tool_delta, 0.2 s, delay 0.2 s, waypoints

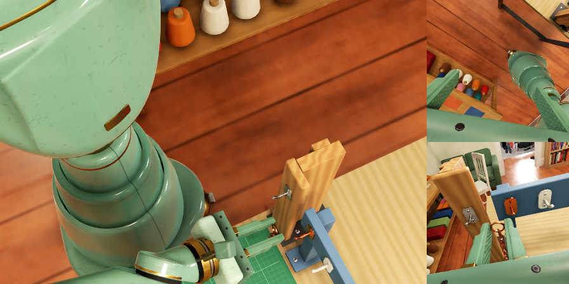R 88 1057 296, 84 35 42, 44 1 -90, 20. L 218 884 720, 0 100 0, -69 0 -72, 110. Base. Camera 1306, -1 92 40, 100 1 0

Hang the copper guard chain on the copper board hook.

R500525504500500501480 L500499500 B500500500
